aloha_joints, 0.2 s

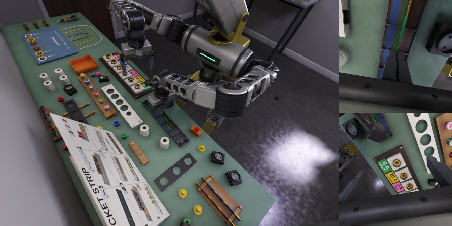R joints 123 62 -98 129 115 -97 1, 310 -221 207, 0 0 -100, 91 -41 0, 110. L joints 103 -1 -110 103 99 -68 -3, 316 -72 41, 0 -1 -100, -98 21 0, 2. Torso joints 388. Base. Camera 720 251 696, -51 -34 -79, -64 76 9
[1.805, -0.016, -1.912, 1.792, 1.734, -1.179, -0.048, 0.02, 2.141, 1.087, -1.711, 2.255, 2.006, -1.689, 0.026, 1.00, 0.388, 0.000, 0.000, 0.000]

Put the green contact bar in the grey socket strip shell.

[1.797, -0.014, -1.919, 1.794, 1.725, -1.173, -0.047, 0.00, 2.141, 1.086, -1.711, 2.255, 2.006, -1.689, 0.026, 1.00, 0.388, 0.000, 0.000, 0.000]
